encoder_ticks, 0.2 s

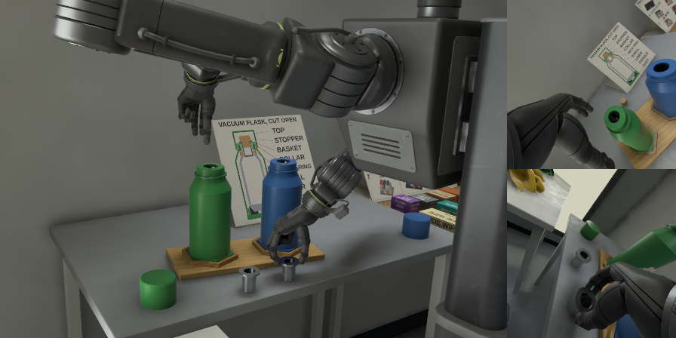R joints 66 22 -118 123 13 -60 75, 304 47 47, 1 0 -100, 62 79 0, 37, tips 12 13 105, 20 63 106, 5 61 107, -9 34 55, -18 33 50. L joints 122 65 -120 136 69 -56 55, 436 175 302, 0 0 -100, -92 40 0, 76, tips 13 5 104, 20 -84 105, 5 -84 105, -8 -33 55, -18 -33 50. Torso joints 753. Base. Camera -402 738 501, 74 -62 -26, -63 -77 3
2802,2297,707,3442,2193,1366,2902,37,12,13,105,20,63,106,5,61,107,-9,34,55,-18,33,50,3440,2783,683,3591,2831,1413,2674,76,13,5,104,20,-84,105,5,-84,105,-8,-33,55,-18,-33,50,753,0,0,2048

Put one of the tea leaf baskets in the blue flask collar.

2804,2296,708,3444,2196,1364,2902,23,12,15,104,20,63,105,5,57,105,-9,34,55,-18,33,50,3440,2783,683,3591,2831,1413,2674,77,13,5,104,20,-84,105,5,-83,105,-8,-33,55,-18,-33,50,753,0,0,2048
